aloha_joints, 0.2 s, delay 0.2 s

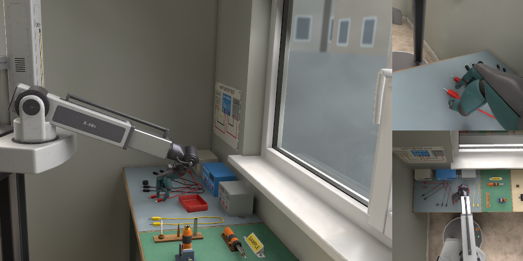R joints -22 69 140 27 -96 -116, 464 250 21, -13 -17 -98, -75 66 -1, 11, tips 15 26 122, 15 69 123, 7 36 87, -9 32 78, -18 32 71. Torso joints 690. Base. Camera 767 -1365 678, -10 97 -22, 99 11 4
[-0.389, 1.203, 0.140, 0.478, -1.678, -2.021, 0.12, 0.015, 0.026, 0.122, 0.015, 0.069, 0.123, 0.007, 0.036, 0.087, -0.009, 0.032, 0.078, -0.018, 0.032, 0.071, 0.690, 0.000, 0.000, 0.000]

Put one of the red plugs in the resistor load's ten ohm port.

[-0.389, 1.192, 0.142, 0.477, -1.667, -2.027, 0.10, 0.015, 0.028, 0.122, 0.015, 0.066, 0.123, 0.007, 0.036, 0.087, -0.009, 0.032, 0.078, -0.017, 0.032, 0.071, 0.690, 0.000, 0.000, 0.000]
